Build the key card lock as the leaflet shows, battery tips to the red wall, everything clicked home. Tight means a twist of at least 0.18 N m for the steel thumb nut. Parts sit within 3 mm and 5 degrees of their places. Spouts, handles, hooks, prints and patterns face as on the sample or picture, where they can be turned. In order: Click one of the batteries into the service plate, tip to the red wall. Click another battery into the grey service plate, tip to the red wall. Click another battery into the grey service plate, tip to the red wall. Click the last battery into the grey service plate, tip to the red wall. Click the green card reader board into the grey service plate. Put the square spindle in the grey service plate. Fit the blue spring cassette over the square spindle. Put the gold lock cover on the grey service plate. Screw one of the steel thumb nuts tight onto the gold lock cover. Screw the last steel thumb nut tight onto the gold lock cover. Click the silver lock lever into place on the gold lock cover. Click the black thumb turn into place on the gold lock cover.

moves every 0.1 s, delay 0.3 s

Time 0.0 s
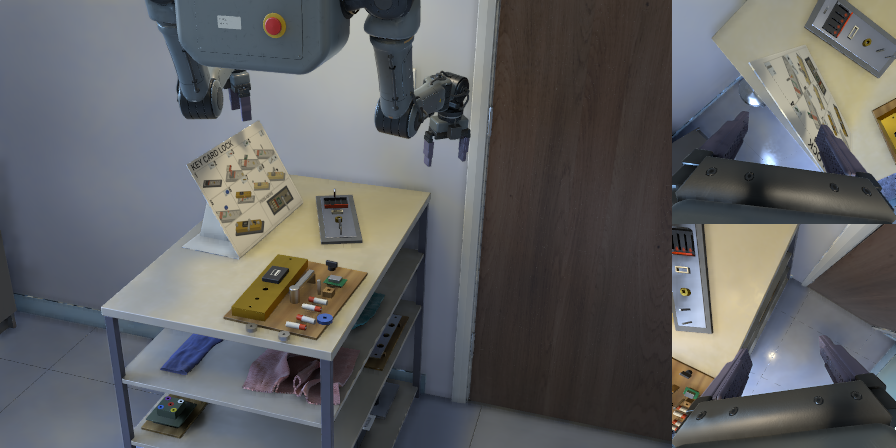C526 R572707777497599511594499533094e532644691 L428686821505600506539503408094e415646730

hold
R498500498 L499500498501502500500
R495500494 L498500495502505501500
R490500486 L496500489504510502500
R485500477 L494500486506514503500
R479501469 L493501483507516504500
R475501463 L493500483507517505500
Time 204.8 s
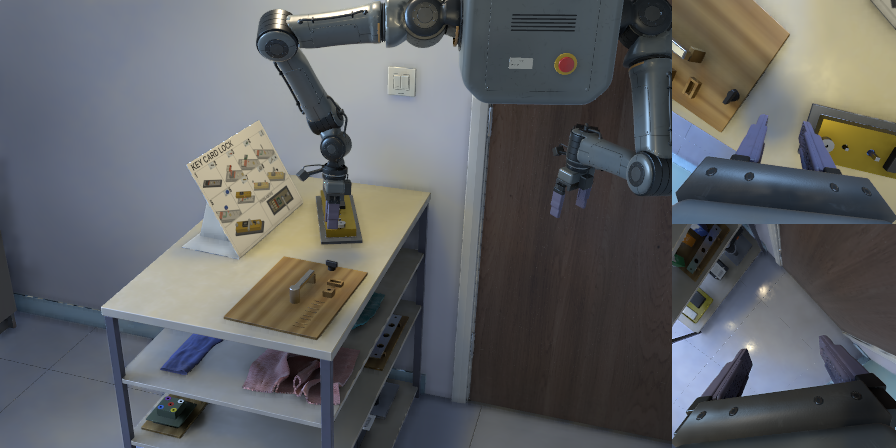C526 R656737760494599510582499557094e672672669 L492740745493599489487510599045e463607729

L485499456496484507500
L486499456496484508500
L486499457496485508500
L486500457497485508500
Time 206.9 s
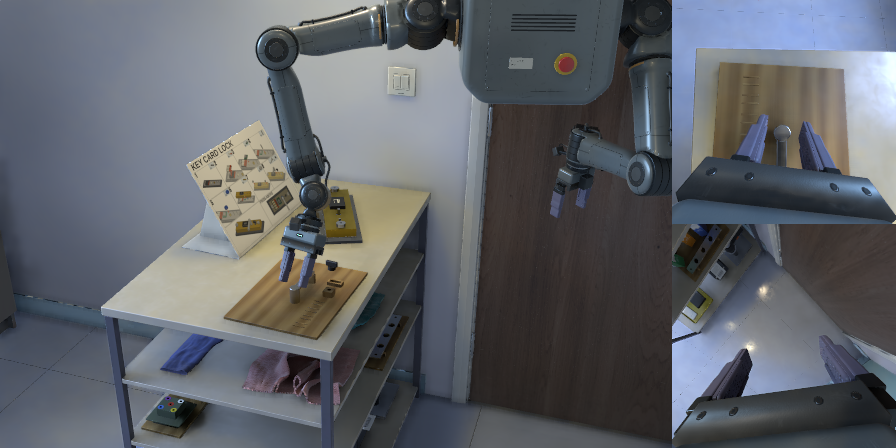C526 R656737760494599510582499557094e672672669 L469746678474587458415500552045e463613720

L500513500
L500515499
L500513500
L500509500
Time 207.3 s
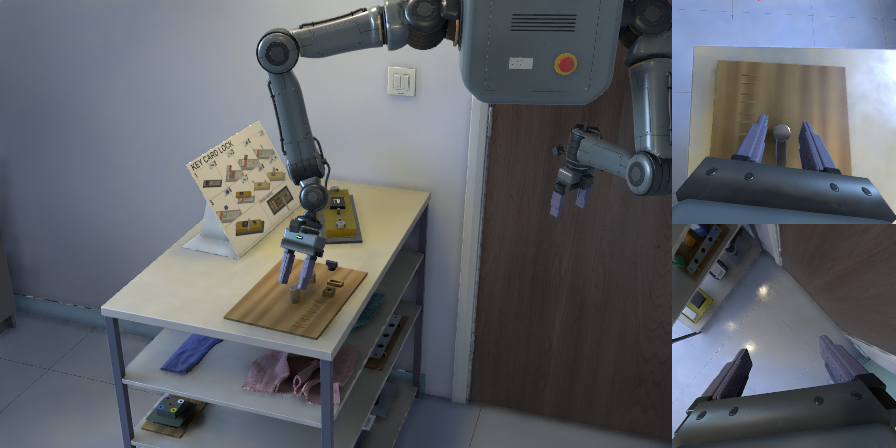C526 R656737760494599510582499557094e672672669 L469748678474587457415500552045e464614719

L500505500
hold
hold
L500499500500500501469
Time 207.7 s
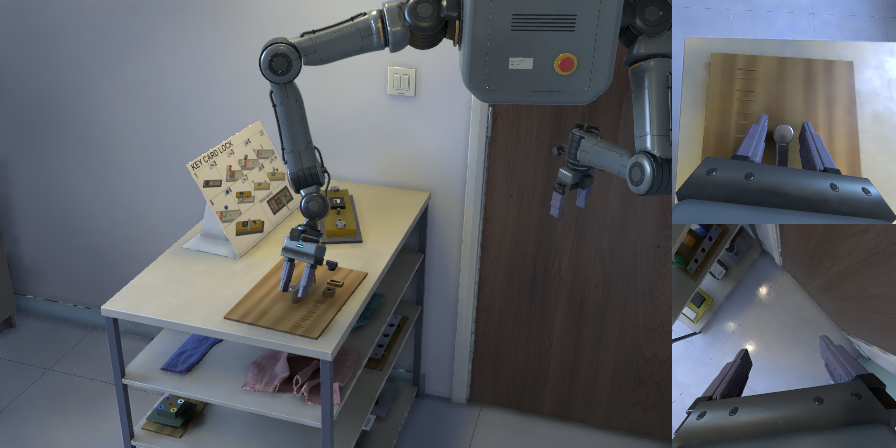C526 R656737760494599510582499557094e673672669 L469753678474587457415500552045e465619716

hold
hold
hold
hold
hold
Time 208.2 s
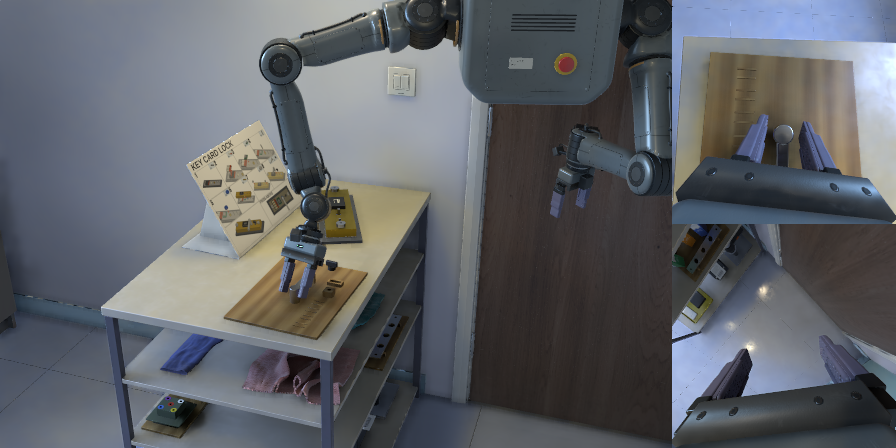C526 R656737760494599510582499557094e672672669 L469753678473586457415500552045e465620715

hold
hold
hold
hold
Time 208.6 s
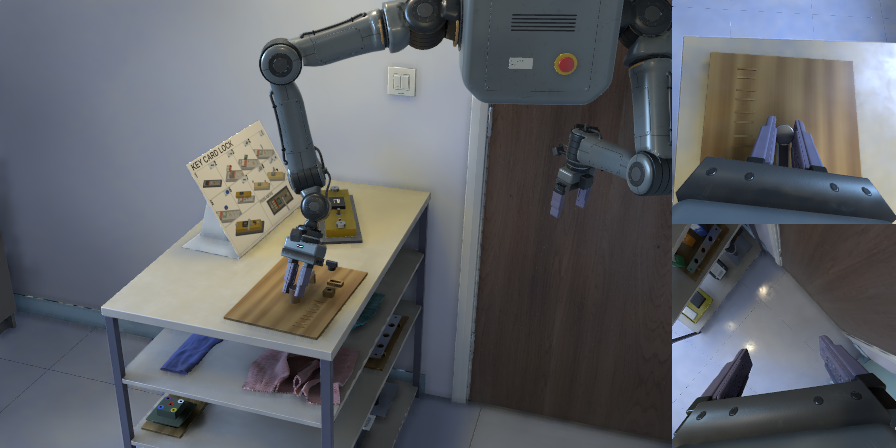C526 R656737760494599510582499557094e672672669 L469753678473586457415500552024e465620715

L500495500
L500488501
L500477504501498500500
L502468508502496500500
L504466518504492500500
L507469527506487500500
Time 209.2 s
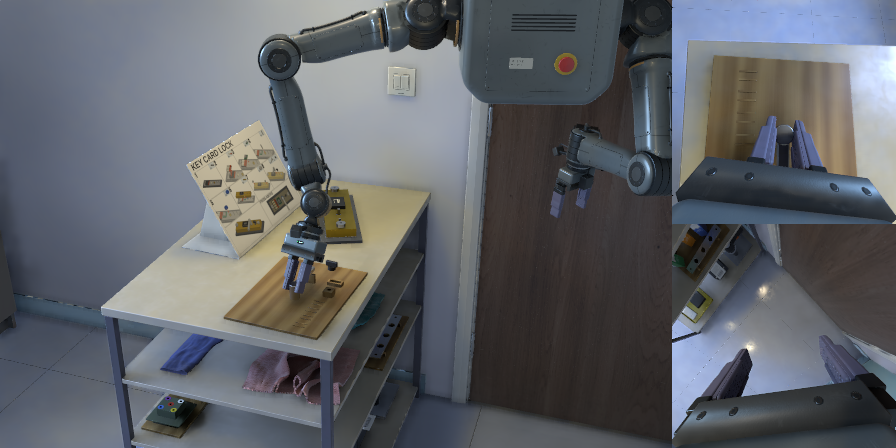C526 R656737760494599510582499557094e672672669 L470750678473587458415499552024e464618717

L509478531507484500500
L509487532506483500500
L509494533506483499500
L509498534506483499500
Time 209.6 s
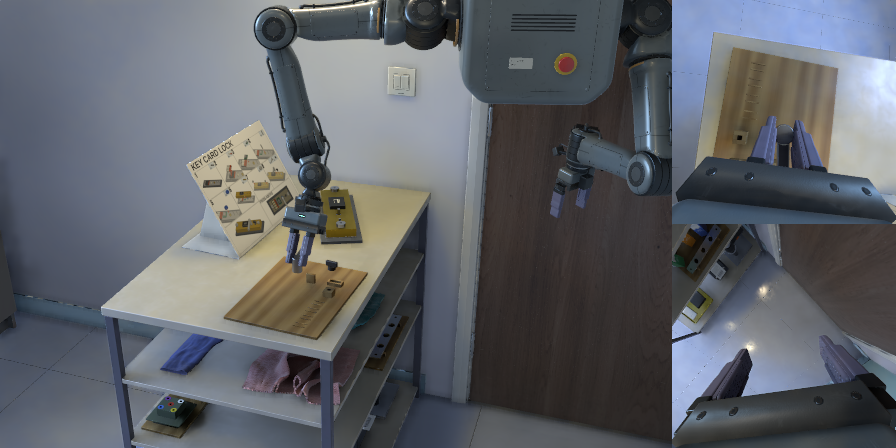C526 R656737760494599510582499557094e672672669 L472735688479589460408496538024e463603728

L509499533506483500500
L509500533505483500500
L509501533504482499500
L509501533504482498500
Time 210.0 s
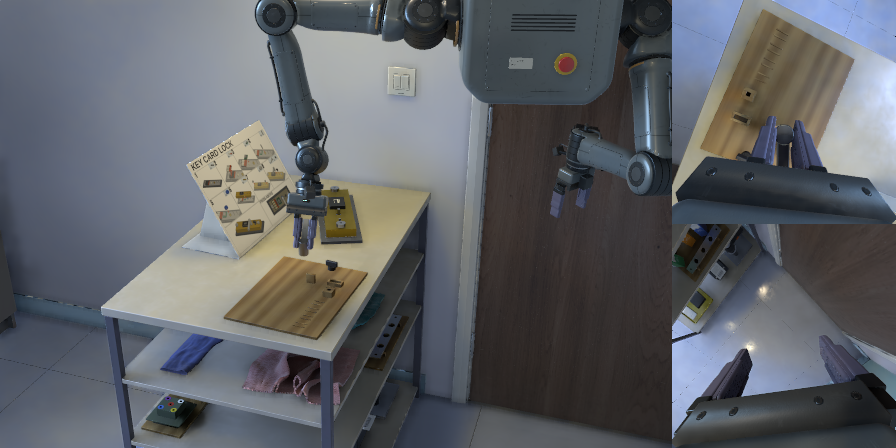C526 R656737760494599510582499557094e673672669 L477733704491593465401494509024e464595735

L509500533504483498500
L509500533504483499500
L509500533503482499500
L509500533502482498500
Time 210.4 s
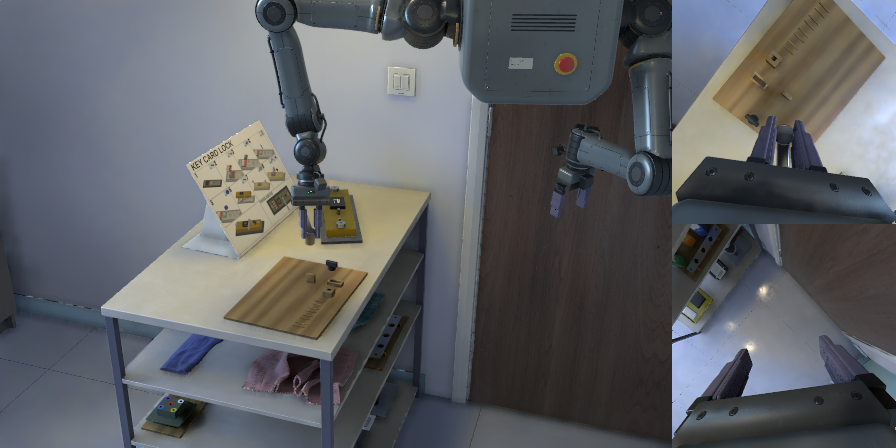C526 R656737760494599510582499557094e673672669 L480733717501595469401496485024e464593736

L509500534502482497500
L509500533502482497500
L509500533501483497500
L509500533501483497500
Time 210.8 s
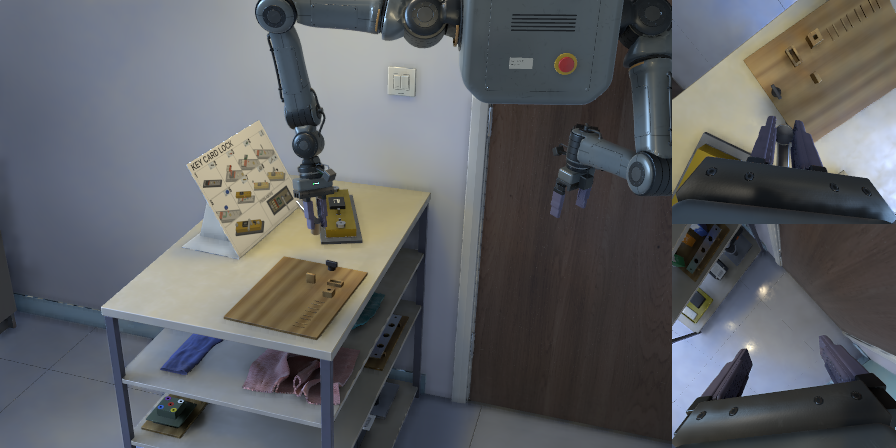C526 R656737760494599510582499557094e673672669 L484733731511596475409499458024e464593735

L509500533500482497500
L509500533499482497500
L509500534499483496500
L509499534499483496500
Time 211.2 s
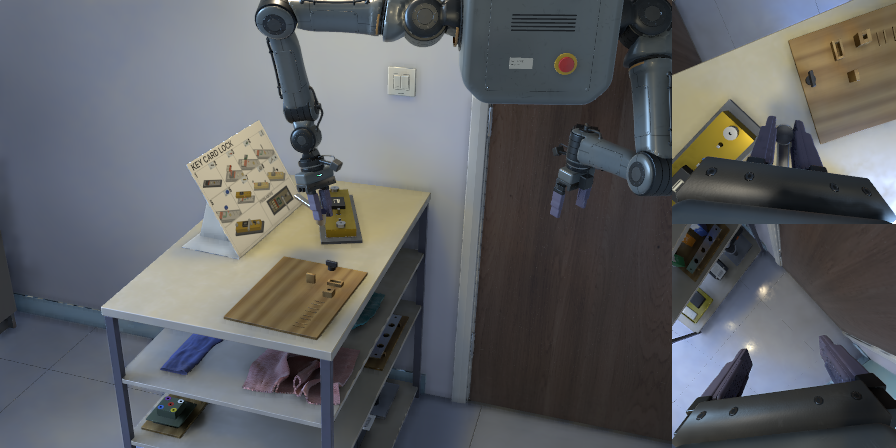C526 R656737760494599510582499557094e673672669 L489733746521596481424504435024e463596734

L509499533498483496500
L509500533498483496500
L509500533498483495500
L509500533497483495500e504531496
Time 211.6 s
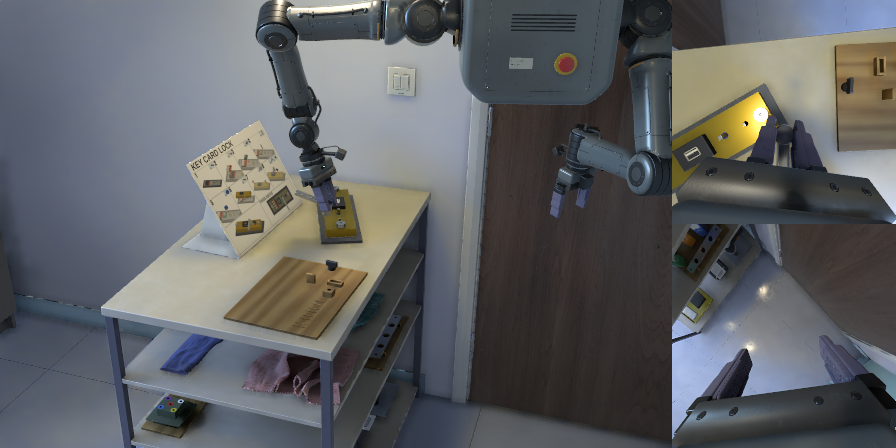C526 R656737760494599510582499557094e673672669 L493733761532594486444506417024e463603732

L509502533496483495500
L509504532496483495500
L508506531496485495500
L507510527496487496500
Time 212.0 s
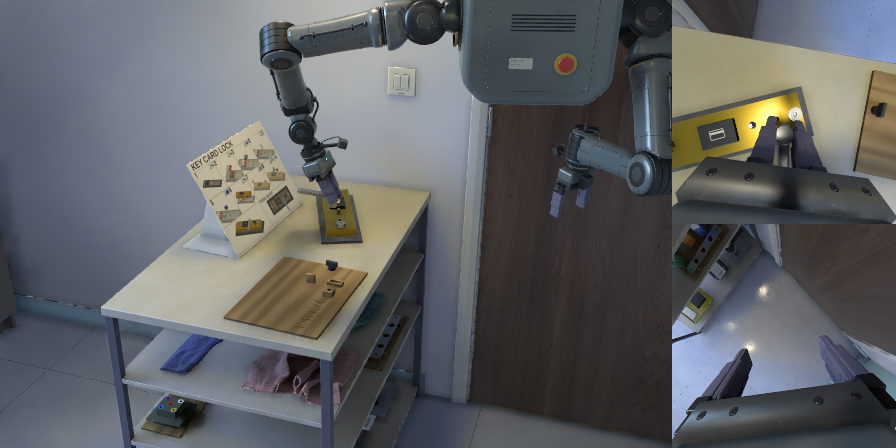C526 R656737760494599510582499557094e673673669 L497733777543590492472504404024e465619730

L505511518498491498500
L502511508499496499500
L500508502
L500504501
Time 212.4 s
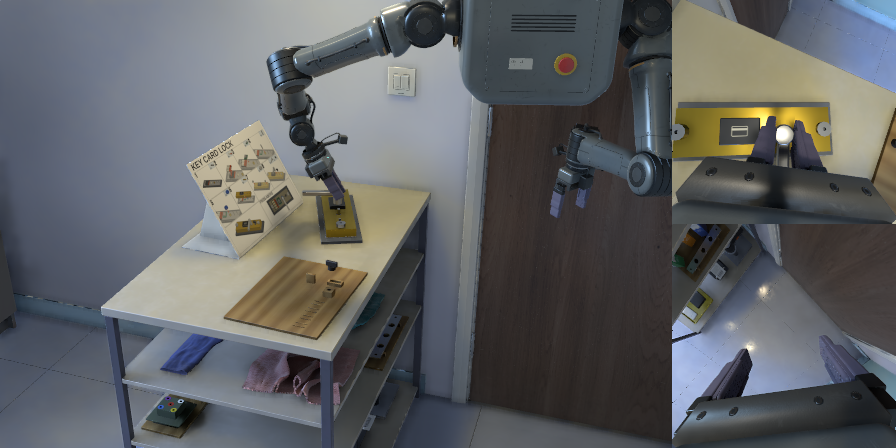C526 R656737761494599510582499557094e673673669 L501737788549587496490501400024e469630732

hold
hold
hold
hold
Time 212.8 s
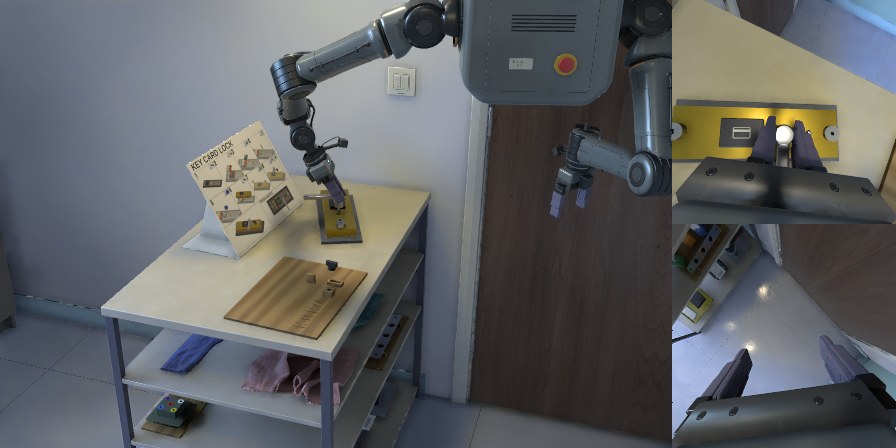C526 R656737760494599510582499557094e673673669 L501740789550587496492500400024e471634734

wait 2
L500501500
L500503499500501500500
L500504499
L499505500
L499505500
L500505500
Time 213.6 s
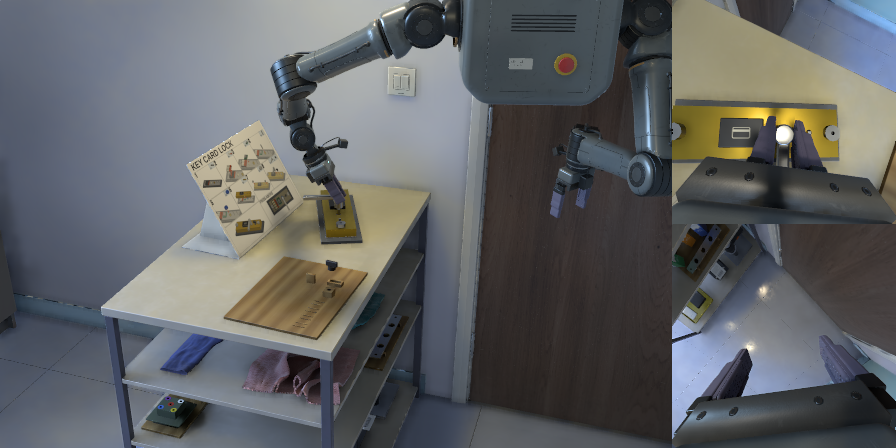C526 R656737760494599510582499557094e673673669 L501740789550587496491500400024e472635734

L500506500
L500506500
L500505500
L500505501
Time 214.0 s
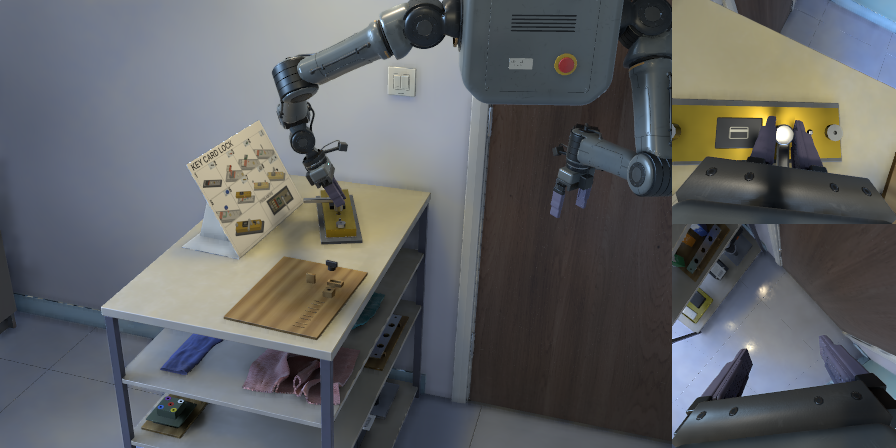C526 R656737760494599510582499557094e673673669 L501742789550587496491500400024e472636734

L500505500
L501505499
L502507498
L502509497500500500500
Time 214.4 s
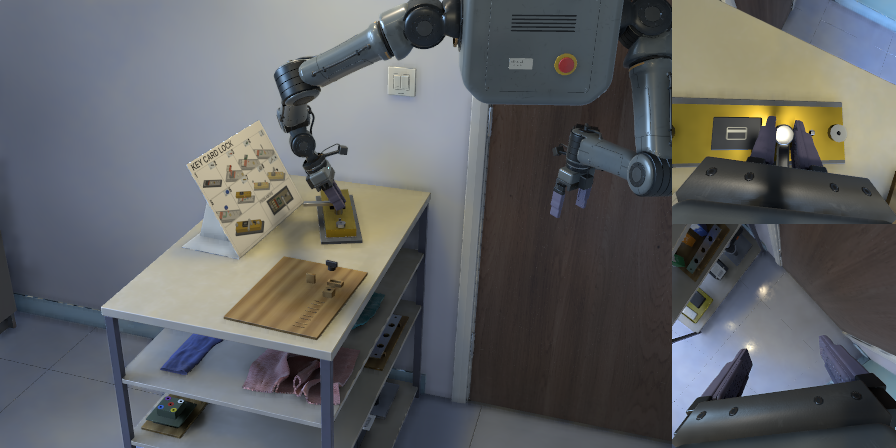C526 R656737760494599510582499557094e673673669 L501745789550586496491500400024e474638735

L503510497
L503511497
hold
hold
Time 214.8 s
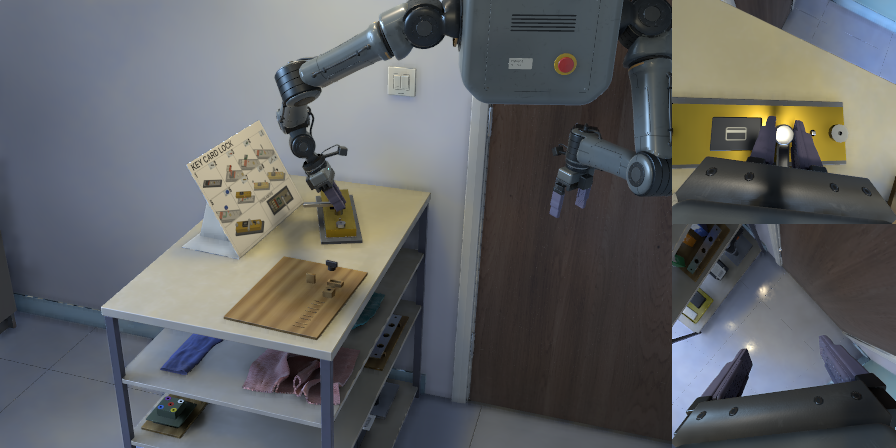C526 R656737761494599510582499557094e673673669 L501745789551586495491500400024e474639735

L502509498
L501506498
L501503499
L500501500501500500510
L500500500501500500509
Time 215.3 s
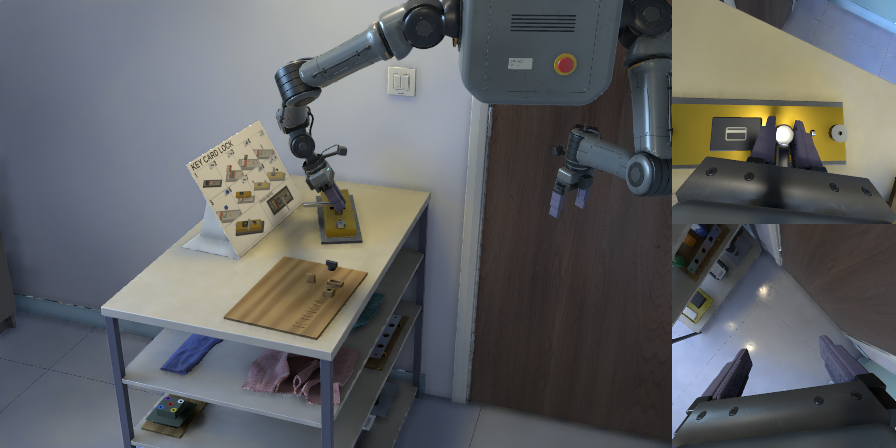C526 R656737760494599510582499557094e673673669 L501745789551586495491500400024e474639735

hold
hold
hold
L499501500500500501500
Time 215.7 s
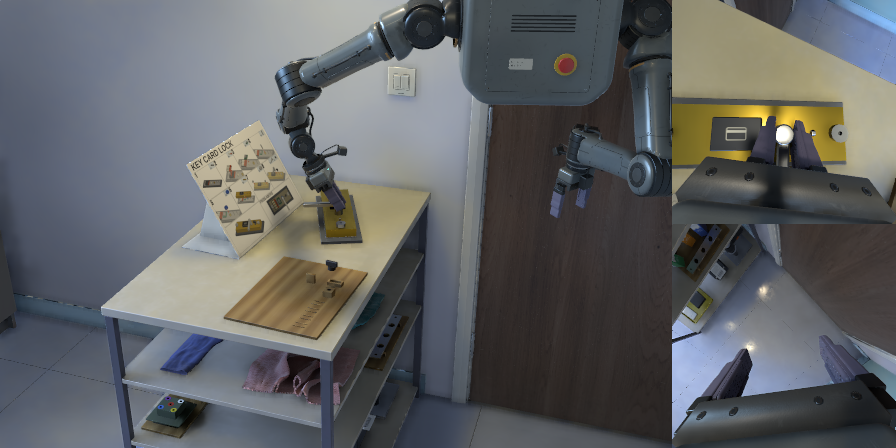C526 R656737760494599510582499557094e673673669 L501745789551586495491500400024e474639735

hold
L500500500
hold
hold
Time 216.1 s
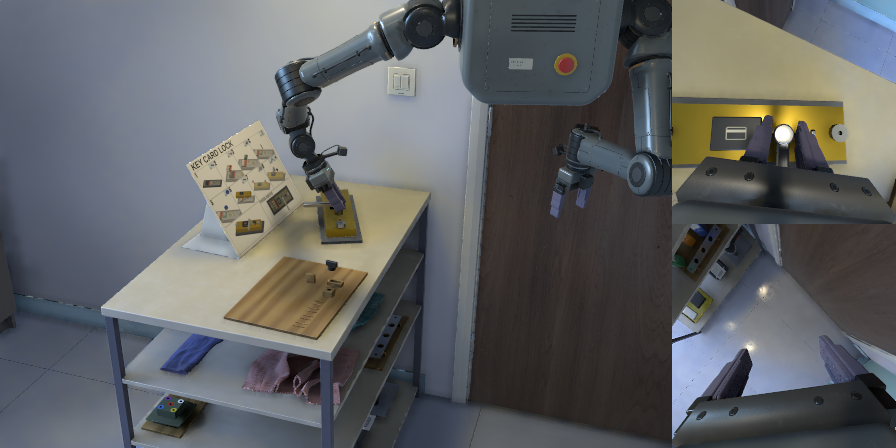C526 R656737760494599510582499557094e673673669 L501746789550586496491500400033e474639735

hold
L500494500
L500487500
L500478500
L500473499501502500500
